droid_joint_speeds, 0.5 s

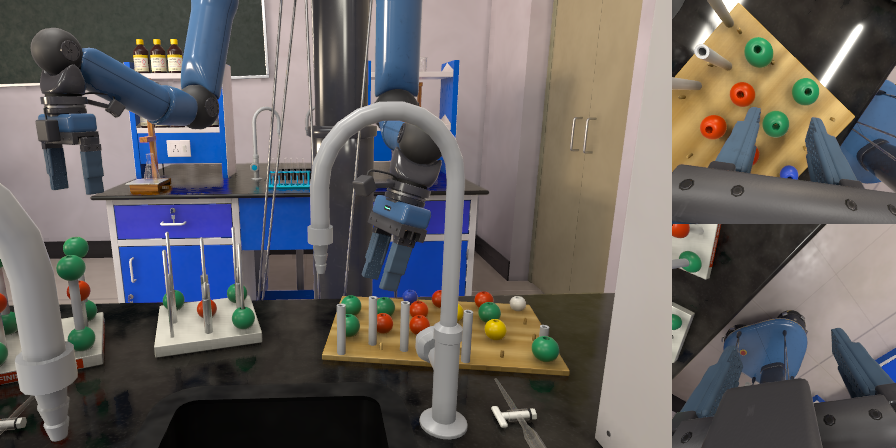R joints 5 11 103 0 -113 1, 487 -250 1002, 0 0 -100, -10 -99 0, 94. L joints 25 -12 102 17 -83 112, 384 286 871, 24 -21 -95, -66 -75 1, 48. Torso joints 820. Base. Camera 1067 521 1135, -88 -40 -24, -41 91 -1

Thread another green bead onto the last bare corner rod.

[0.00, 0.00, 0.00, 0.00, 0.00, 0.00, 0.00, 0.08, 0.01, -0.05, 0.00, 0.02, -0.09, 0.49, 0.000, 0.000, 0.000, 0.000]
